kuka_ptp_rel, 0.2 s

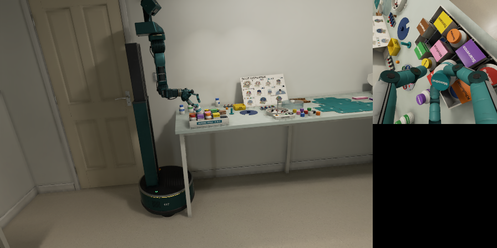R joints 80 -6 105 86 -93 99, 334 -211 1009, 69 16 -71, -69 -15 -71, 35, tips 0 -25 152, 23 13 153, -23 13 153. Torso joints 824. Base. Camera 169 -1840 1396, 4 95 -31, 99 -7 -9

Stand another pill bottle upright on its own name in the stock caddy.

PTP_REL {A1 -3.56, A2 2.94, A3 0.84, A4 -4.13, A5 -2.69, A6 3.13}
GRIP(20.0)
SET_index({index_x -1.1, index_y -0.1, index_z -1.1})
